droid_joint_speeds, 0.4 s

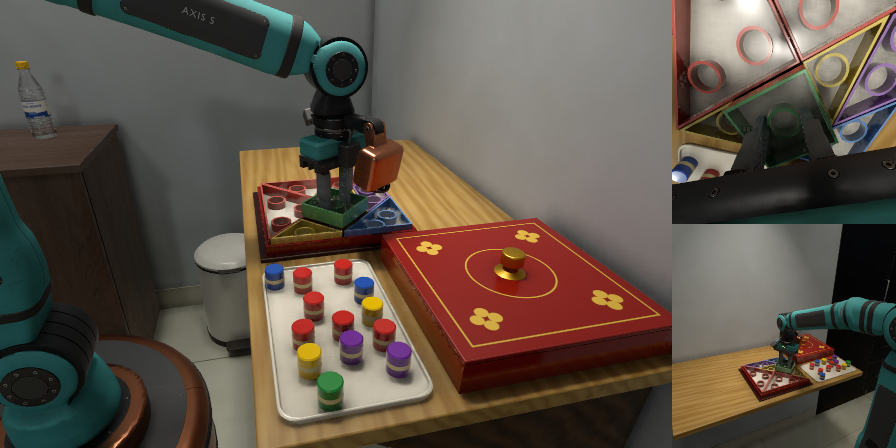R joints -10 -7 117 0 69 63, 561 87 58, 0 0 -100, 80 60 0, 35. Camera 499 -579 366, 8 88 -46, 100 -10 0

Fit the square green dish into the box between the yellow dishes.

[0.00, 0.01, 0.03, 0.00, -0.04, 0.00, 0.74]
